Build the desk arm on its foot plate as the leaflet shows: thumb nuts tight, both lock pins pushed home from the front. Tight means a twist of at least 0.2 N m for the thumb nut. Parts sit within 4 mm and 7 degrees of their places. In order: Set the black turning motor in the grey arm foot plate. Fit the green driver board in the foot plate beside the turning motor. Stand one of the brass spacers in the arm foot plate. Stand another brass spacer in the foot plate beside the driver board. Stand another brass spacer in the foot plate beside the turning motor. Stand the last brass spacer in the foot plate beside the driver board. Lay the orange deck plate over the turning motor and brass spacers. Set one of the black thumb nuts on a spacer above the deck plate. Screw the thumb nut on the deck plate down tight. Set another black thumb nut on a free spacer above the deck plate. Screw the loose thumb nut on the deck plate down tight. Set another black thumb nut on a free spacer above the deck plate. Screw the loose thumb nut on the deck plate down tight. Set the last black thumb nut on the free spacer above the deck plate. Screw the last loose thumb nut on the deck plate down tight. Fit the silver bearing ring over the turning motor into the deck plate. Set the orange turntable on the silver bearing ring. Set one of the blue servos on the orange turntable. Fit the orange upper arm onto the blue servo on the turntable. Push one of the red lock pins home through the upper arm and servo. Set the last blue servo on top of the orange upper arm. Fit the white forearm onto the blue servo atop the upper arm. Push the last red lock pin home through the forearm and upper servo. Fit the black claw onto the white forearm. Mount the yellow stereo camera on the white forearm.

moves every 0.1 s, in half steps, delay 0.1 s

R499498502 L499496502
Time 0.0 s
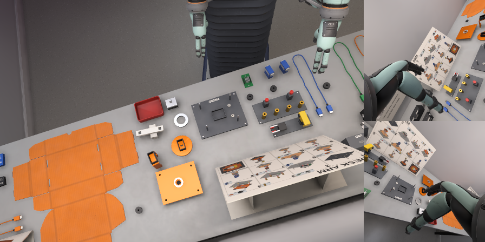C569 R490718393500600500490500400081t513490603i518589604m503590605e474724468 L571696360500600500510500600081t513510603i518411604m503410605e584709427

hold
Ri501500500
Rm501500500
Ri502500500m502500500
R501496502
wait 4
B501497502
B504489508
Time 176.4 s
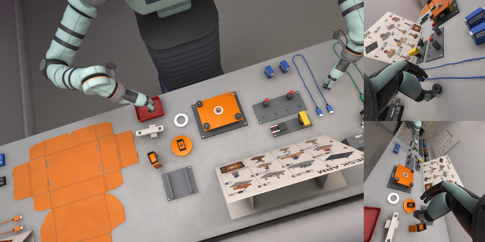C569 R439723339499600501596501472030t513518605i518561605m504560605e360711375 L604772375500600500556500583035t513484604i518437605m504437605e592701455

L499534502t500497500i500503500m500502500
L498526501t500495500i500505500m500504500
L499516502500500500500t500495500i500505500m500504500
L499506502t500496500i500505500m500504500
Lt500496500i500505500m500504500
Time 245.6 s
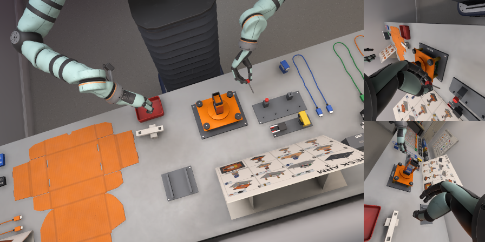C569 R438723338500600500596500471032t513517605i521561605m505562605e354680383 L524751373541562433591469527006t513470605i520451605m505452605e573703462

L406508522457528458500
L409508523459528457500
L409508523459530457500
L425520514465526464500
L455538502477516477500
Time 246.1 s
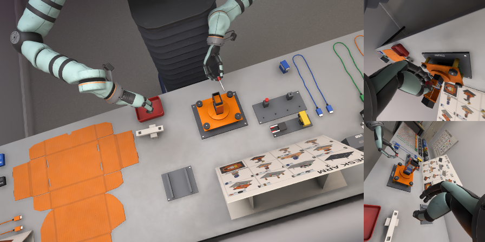C569 R437723338500600500596500471032t513517605i521561605m505562605e354680383 L498752377533514407580444521006t513470605i520451605m505452605e554718471

L484538488489508489500
L503518472
L509504473
L507500488t500493498
Lt500494498i499502499m500503499
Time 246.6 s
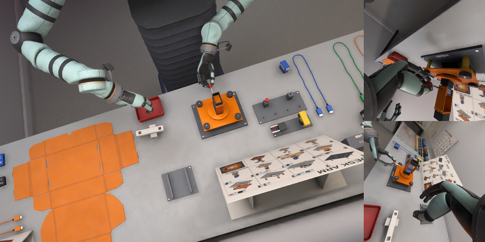C569 R437723338500600500596500471032t513517605i521561605m505562605e354680383 L493758373527500404575438521006t513470605i520451605m505452605e547721468

hold
hold
L501496502
hold
L502498501498504501500
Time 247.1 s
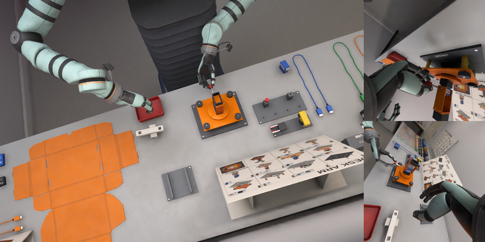C569 R437723338500600500596500471032t513517605i521561605m505562605e354680383 L493758373527500404576438521007t513470604i520450605m505452606e548721468

L505498503498506499500
L505496505498504499500
L503496503
hold
hold
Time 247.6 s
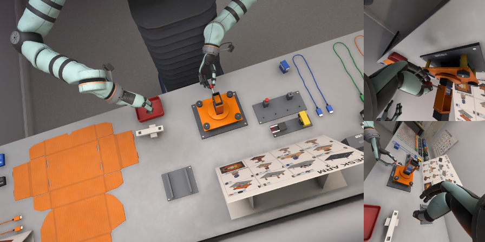C569 R437723338500600500596500471032t513517605i521561605m505562605e354680383 L494758373524498403576438520007t513470604i520450605m505452606e549720468

L500496500
L501496498
L501498498498502501500
L503498495t499495498e506498490
L503496495500500500500e505498488
L503496495e502500491
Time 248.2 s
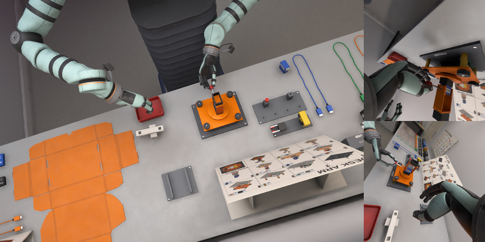C569 R437723338500600500596500471032t513517605i521561605m505562605e354680383 L494758371523498403576438520007t513470604i520450605m505452606e550720466

L503498495e500500494
L503498495e500500494
L501496498e501500496
hold
Lt499494498
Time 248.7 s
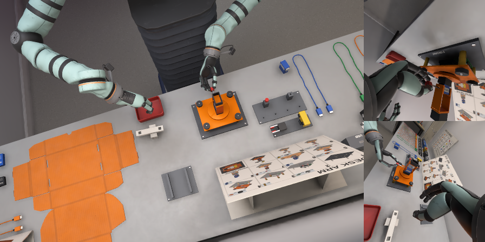C569 R437723338500600500596500471032t513517605i521561605m505562605e354680383 L494758370523498403576438520007t513470604i520450605m505452606e550720465

Li499503499
Lm500504498
L503498495
L505498488t500493498
L505496486i500504499
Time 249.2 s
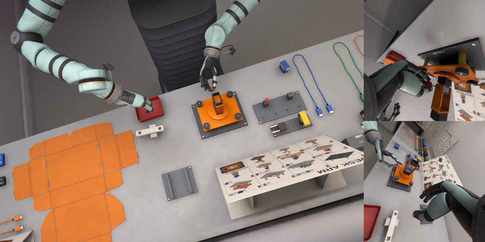C569 R437723338500600500596500471032t513517605i521561605m505562605e354680383 L495758369523498403576438520007t512470604i520450605m505452605e550720464

L503496489
L503498495
hold
Lt500492498
Lm500504498
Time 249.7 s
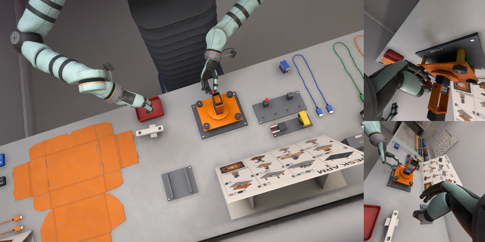C569 R437723338500600500596500471032t513517605i521561605m505562605e354680383 L495758366523498403576438520006t512470604i520451605m505452605e550720462

L502496499
L503496495498502501500
L505498488
L506498486
L505496488
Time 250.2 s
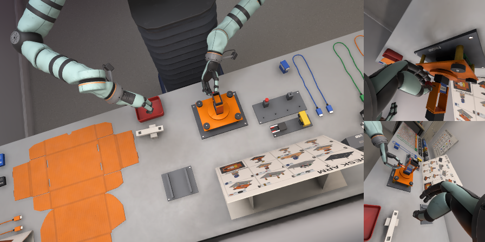C569 R437723338500600500596500471032t513517605i521561605m505562605e354680383 L496758364523497403576438520006t512470604i520451605m505452605e550720461

hold
hold
L501498502
hold
hold
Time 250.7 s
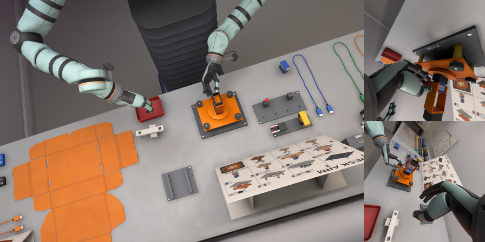C569 R437723338500600500596500471032t513517605i521561605m505562605e354680383 L496758363523497403576438519006t512470604i520451605m505452605e551719459

L503496495
L503496489
L503498489
L504498491
hold
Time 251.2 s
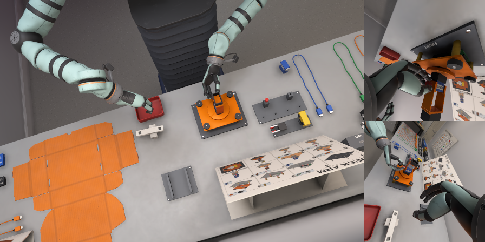C569 R437723338500600500596500471032t513517605i521561605m505562605e354680383 L497758360523497403576438520006t512470604i520451605m505452605e551719458

hold
L501498502
hold
Lt501494498i499503499m500504498
Lt500498500i500501500m500501500
Lt500501500i500499500m500499500
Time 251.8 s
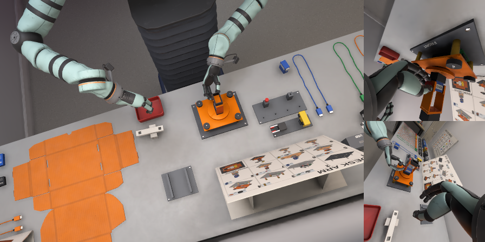C569 R437723338500600500596500471032t513517605i521561605m505562605e354680383 L497758360523497403576438519007t512470604i520451605m505452605e551719457

Lt500501500i500499500m500498500
Lt500502500i500498500m500498500
Lt500502500i500497500m500497500
Lt500503500i500496500m500497500
L501496502
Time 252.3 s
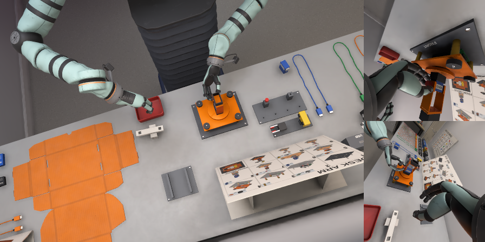C569 R437723338500600500596500471032t513517605i521561605m505562605e354680383 L497758360523497403576438519012t512473605i520448605m505449606e550719457

Lt500502500i500499500m500497500
hold
L500498506
L496498524t501501500
L500498544505498503500t501503500i500498500m500498500
L528496548518490514500t500507500i500494501m500494500
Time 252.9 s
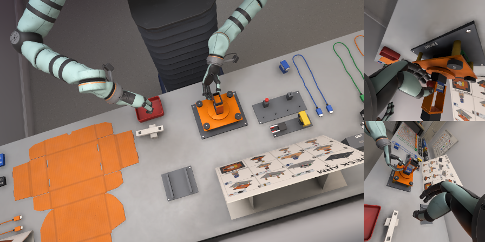C569 R437723338500600500596500471032t513517605i521561605m505562605e354680383 L497758362523497403576438519017t512475605i520446605m505445606e551719459

L561496548533482528500t500506500
L578496543543478534500i500496500
L585496537545476535500
L588496534546474537500
L590496533547476537500
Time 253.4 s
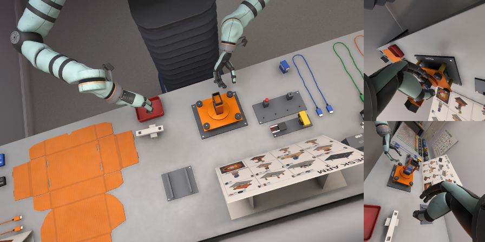C569 R438723338500600500596500471032t513517605i521561605m505562605e354680383 L513759375534534412587453515030t513482605i520440605m505439606e566710465

L591498535547476537500
L591498535547476537500
L590498533547476537500
L587498530547476535500
L570498522537480527500
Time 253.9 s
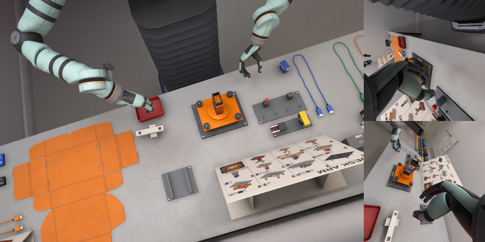C569 R438723338500600500596500471032t513517605i521561605m505562605e354680383 L537761385530578446595477520030t513482605i520440605m505439606e586685462

L552496515526484520500
L542496515522488519500
L544498515521488515500
L556500514525486516500e503480497
L568500521534482524500e502512529
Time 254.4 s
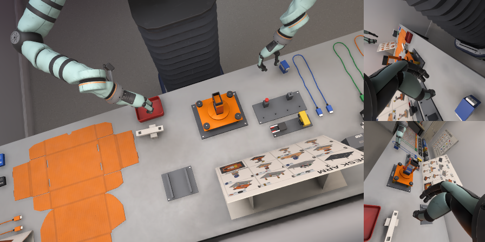C569 R438723338500600500596500471032t513517605i521561605m505562605e354680383 L552762391519594472595490530030t513482605i520440605m505439606e592664451

L565498526535482530500e499520527
L551498521527486524500e498516509
L532498512516490514500e498510501
Le499506496
hold
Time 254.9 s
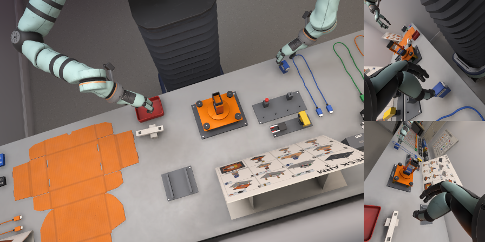C569 R438723338500600500596500471032t513517605i521561605m505562605e354680383 L566763397501600499591500541030t513482605i520440605m505439606e592667456

hold
L499498502500500500500
hold
hold
L499514502
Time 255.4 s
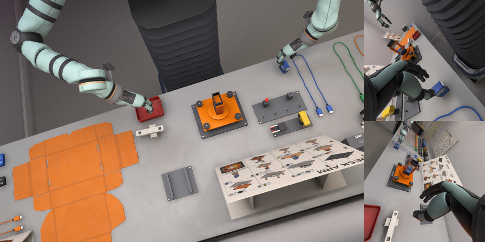C569 R438723338500600500596500471032t513517605i521561605m505562605e354680383 L566763397500600500591500542030t513482605i520440605m505439606e592667455

L499530502
L501534502
L501534502500502500500t500496500i500503500m500504500e487538499
L499526502t500494500i500505500m500506500
L499516502m500506500
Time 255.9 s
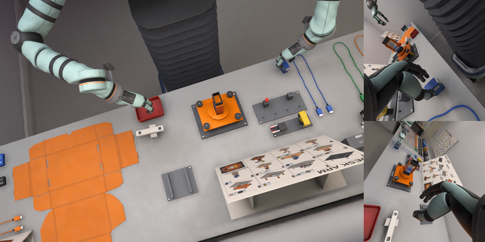C569 R438723338500600500596500471032t513517605i521561605m505562605e354680383 L567771397499600500591500541029t513481605i520440605m505440606e589675455

L501506502t500495500i500505500m500506500
Lt500496500i500505500m500506500
L498498501t500501500i499505500m500501499
Lt500496499i499501500m500502499
Lt501489497i499503499m500505498
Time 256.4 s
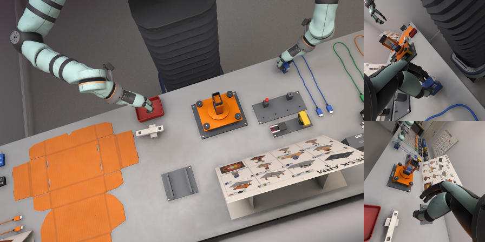C569 R438723338500600500596500471032t513517605i521561605m505562605e354680383 L567773397500600500591500541018t513477605i521447606m505447606e589677454

Lt502483495i499505498m500507497
L499494502t502483494i499507497m500508496
L499472502t501483494i499508497m500509496
L493448498t501484495
L467436480500502500500
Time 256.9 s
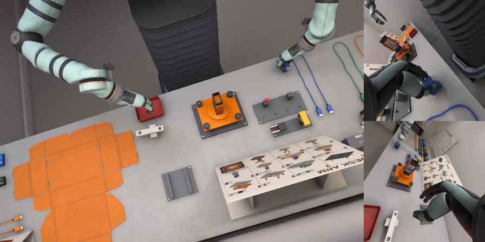C569 R438723338500600500596500471032t513517605i521561605m505562605e354680383 L567771398500600500591500541015t513475604i520447605m506447605e589675455

L441432460500504500500
L422434445500504500500
L410436438501506502500e495470435
L408436436501506502500e489472428
L408438436500506500500
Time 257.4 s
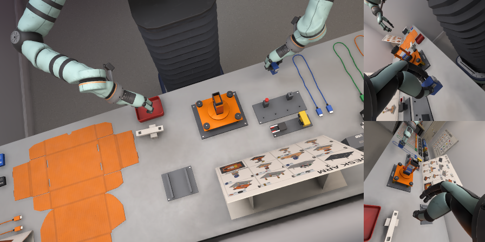C569 R438723338500600500596500471032t513517605i521561605m505562605e354680383 L550754386500600500593500538015t513475604i520447605m506448605e590665446

L408436438500506500500
L409438440501506502500
L409438440501506502500
L408436438500506500500e457476419
L408436436500506500500e451472420
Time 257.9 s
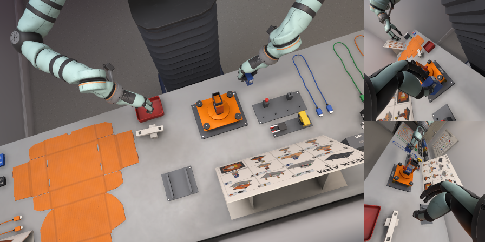C569 R438723338500600500596500471032t513517605i521561605m505562605e354680383 L525737368500600501595500532015t513475604i520447605m506448605e584659426

L410440438498506501500e443478422
L419450446498506501500
L431464455
L457494472500502500500
L483520490
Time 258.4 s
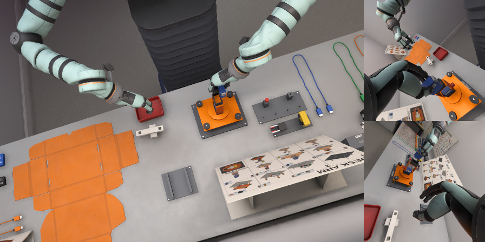C569 R437723338500600500596500471032t513517605i521561605m505562605e354680383 L501724351500600501596499528015t513475604i520447605m506448605e569654406

L498518501
L503504503
L503498503498500501500
hold
L499498504
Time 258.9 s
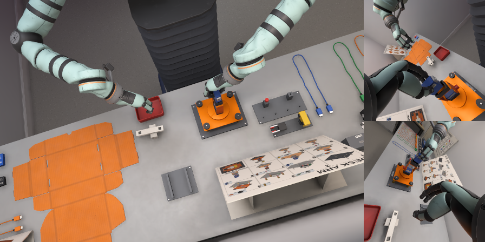C569 R438723338500600500596500471032t513517605i521561605m505562605e354680383 L499727350500600501596499527015t513475604i520447605m506448605e566656405

L502500506496504501500
L503504510494506502500
L502508508496504501500
L501512504498502501500
L501514504
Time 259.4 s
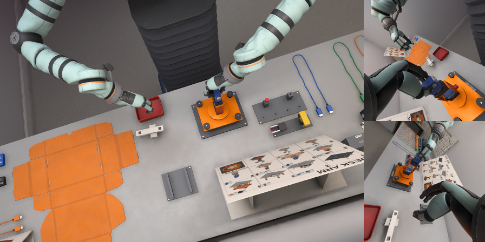C569 R437723338500600500596500471032t513517605i521561605m505562605e354680383 L499729350500600498597501524015t513475604i520447605m506448605e567658406

L501512504
L501512502
L501514502
L501510502
L501506502
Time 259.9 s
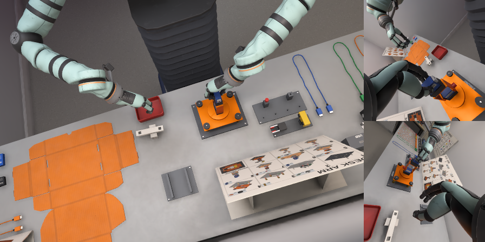C569 R437723338500600500596500471032t513517605i521561605m505562605e354680383 L499733350499600498597501524015t513475604i520447605m506448605e567662406

hold
hold
R500514500500512500500t500498500i499502500m500502500 Lt500487497i499505499m499507498
R498532499500526500500t500492500i499508500m500508500 Lt500496499i500502499m500502499
R495550497500540500500t500487500i500513500m500513500 Lt500501500i500499500m500499500
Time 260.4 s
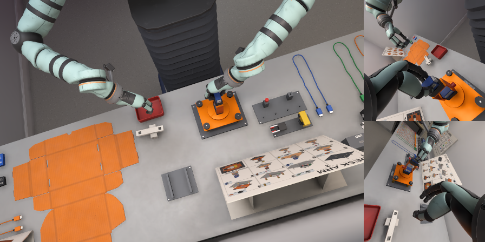C569 R437725338500600500595500467032t513517605i520562605m505562605e354681383 L499734350499600498597501524015t513475604i520447605m506447605e566662406

R493566498498550501500t500488500i500511500m500511500 L501500504t500501500i500499500m500499500
R493576498498558501500 Lt500502500i500498500m500498500
R495578495498560501500e527576544 Lt500502500i500498500m500498500
R495578495498562501500i500501500 Lt500504500i500496500m500496500
R493580496498562501500 Lt500503500i500497500
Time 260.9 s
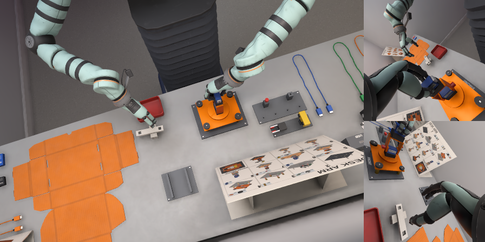C569 R436744336500600501569500428059t513504605i520575605m505575605e357695392 L499734351500600498597501524020t513478605i520445605m506445605e566662406

R493578496498560501500 Lm500497500
R493570496498554501500 L501494502
R495552497499542502500 L501476502i500499500
R496534501499528502500 L505460505500498500500
R499516502498514501500 L535460515500490500500e531462521
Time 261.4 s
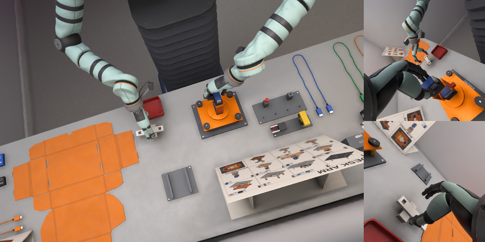C569 R434764334501600501524501403060t513503605i520575605m505575605e370712403 L500732351499600498597501524027t513480605i520441605m506441605e567661406

L570468528502480499500
L591480537502472499500
L602488540502470501500
L605492542502470501500
L604492540502470499500e547470578
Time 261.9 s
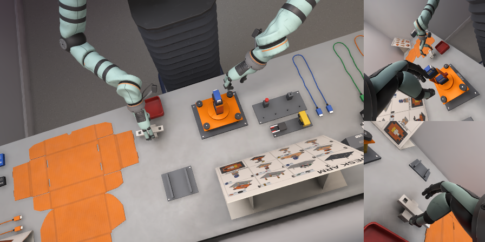C569 R433766334501600500518500402060t513503605i520575605m505575605e372714405 L519725358500600498590501543027t513481605i520441605m506441605e580652420

L602492540502470499500
L600492539502470499500
L596490538502470499500
L588492534502472499500
L567494525502480499500
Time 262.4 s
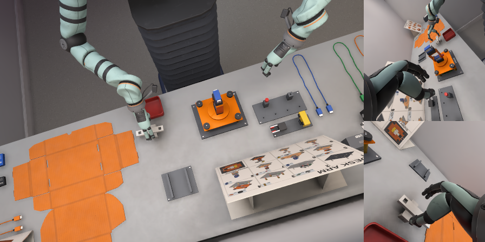C569 R434766334500600500518500402060t513503605i520575605m505575605e372715405 L548724368500600499574501567027t513481605i520441605m506441605e591645442

L542494517502488499500
L519496509
L505496503500498500500
hold
hold
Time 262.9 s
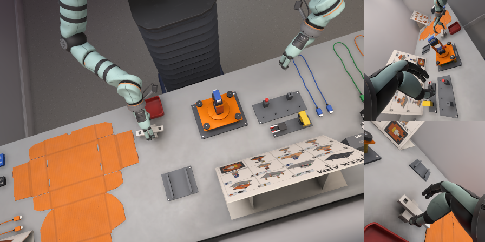C569 R434766334500600500518500402060t513503605i520575605m505575605e372715405 L559723372500600500566500575027t513481605i520441605m506441605e593644449

hold
hold
L496498501
hold
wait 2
R498516501
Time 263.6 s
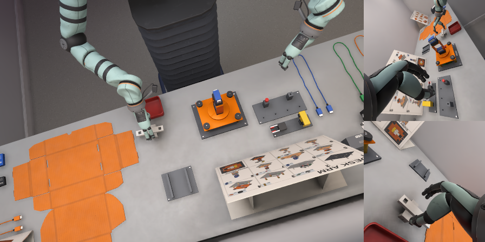C569 R434766334500600500518500402060t513503605i520575605m505575605e372715405 L558723372500600500566500575027t513481605i520441605m506441605e593644449

R498534501
R499540502
R499538504498500501500t500501500i500498500m500497500
R499530502t500504500i500496500m500495500
R498518501500500500500i500496500m500495500
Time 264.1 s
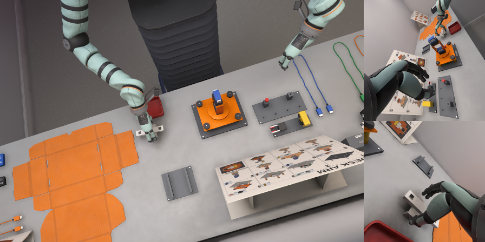C569 R434775334500600500518500402059t513503605i520575605m505575605e374716406 L558723372500600500566500575027t513481605i520441605m506441605e592644449

R501508502i500496500m500495500
Rt499503500i500495500m500495500
Rt500503500i500495500m501500500
Rt500499500i500495500m500501500
Rt500506500i500498500m500496499
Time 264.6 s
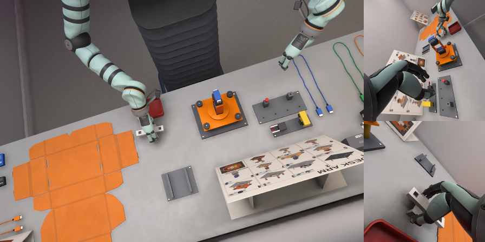C569 R434777334500600500518500402050t513506605i520569606m505569606e375716406 L558723372500600500566500575027t513481605i520441605m506441605e592644449

Rt501515499i499495499m500492498
R498494501t501522497i499492499m500489498
R498474501i499491499
R502452501t501522497i499489499m499488498e490490494
R525438508t501521497e502494491
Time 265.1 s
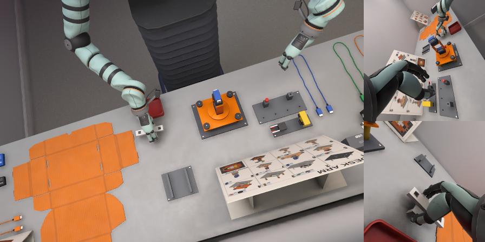C569 R434775334500600500518500402048t513508605i520568605m506568605e374716406 L558723372500600500566500575027t513481605i520441605m506441605e592644449

R549430513500498500500
R571428518500496500500
R584428520
R591428523500496500500
R591428523
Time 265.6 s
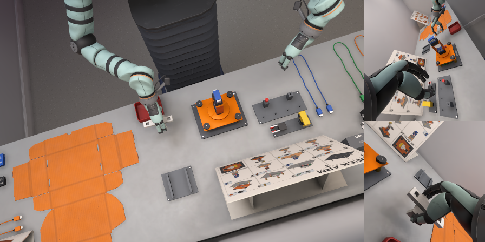C569 R449757338500600500520500402047t513508605i519568605m505568605e383718403 L558723372500600500566500575027t513481605i520441605m506441605e592644449

R589428523500496500500e584504481
R589428523e585496477
R589428523500496500500e576480458
R589428523e563460435
R589428521500496500500e562446425
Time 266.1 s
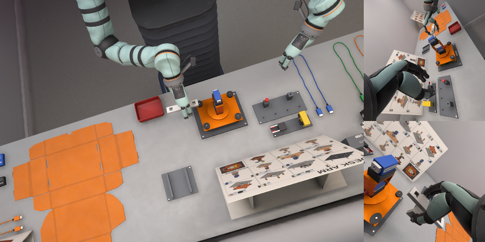C569 R475738344500600500524500403047t513508605i519568605m505568605e405717397 L558723372500600500566500575027t513481605i520441605m506441605e592644449

R586430520e564440431
R576444520500498500500e561442444
R563460518500498500500e553456467
R536492511e530478488
R514518506501498498500
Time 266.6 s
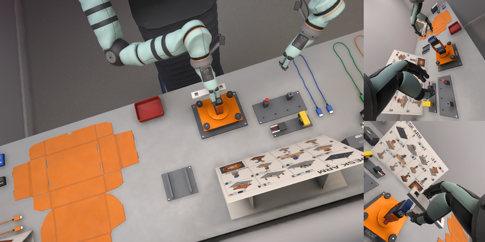C569 R498722349499600499526499403047t513508605i519568605m505568605e421703381 L558723372500600500566500575027t513481605i520441605m506441605e592644449

R501516502
hold
R496498501
hold
hold
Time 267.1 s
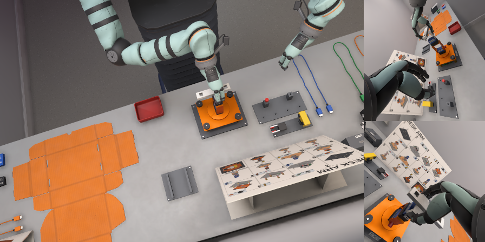C569 R500725349500600500526500404047t513508605i519568605m505568605e422703381 L558723372500600500566500575027t513481605i520441605m506441605e592643449

R497500503503498503500
R497504503507496509500
R496502501506496507500
Rt500521497 L496496501
hold
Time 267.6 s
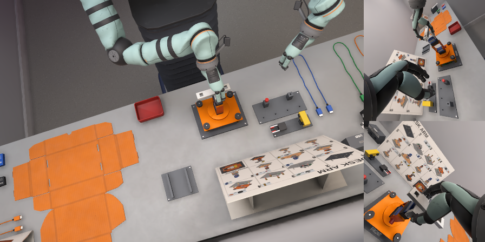C569 R500726350496600503528504404047t513508605i519568605m505568605e423702381 L558723372500600500566500575027t513481605i520441605m506441605e592643449

hold
hold
R498498501
R500498500
R500500500499502498500
R498502501
